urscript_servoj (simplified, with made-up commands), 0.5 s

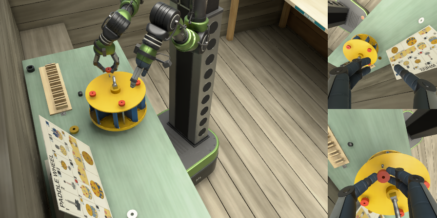R joints -44 -9 112 -38 -93 -108, 372 -33 222, -1 1 -100, -83 55 1, 17, tips 0 -17 144, 12 17 146, -12 18 146. L joints 22 0 140 10 -97 -160, 446 300 429, 17 -29 -94, 87 50 0, 51, tips 0 35 145, 12 -34 146, -12 -33 147. Torso joints 816. Base. Camera 978 1082 1230, -45 -54 -71, -77 64 -1
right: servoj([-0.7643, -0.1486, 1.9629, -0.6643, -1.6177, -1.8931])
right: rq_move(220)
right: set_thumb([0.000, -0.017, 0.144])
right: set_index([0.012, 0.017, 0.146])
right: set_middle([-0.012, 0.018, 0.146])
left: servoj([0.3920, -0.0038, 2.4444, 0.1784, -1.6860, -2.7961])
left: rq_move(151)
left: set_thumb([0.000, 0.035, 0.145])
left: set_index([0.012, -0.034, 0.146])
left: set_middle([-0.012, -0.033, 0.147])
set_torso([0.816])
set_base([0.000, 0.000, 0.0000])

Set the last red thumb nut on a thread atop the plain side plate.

right: servoj([-0.7483, -0.1658, 1.9338, -0.6484, -1.5904, -1.8772])
right: rq_move(249)
right: set_thumb([0.000, -0.001, 0.138])
right: set_index([0.012, 0.002, 0.141])
right: set_middle([-0.012, 0.003, 0.141])
left: rq_move(150)
left: set_middle([-0.012, -0.034, 0.147])
set_base([0.000, 0.000, -0.0002])
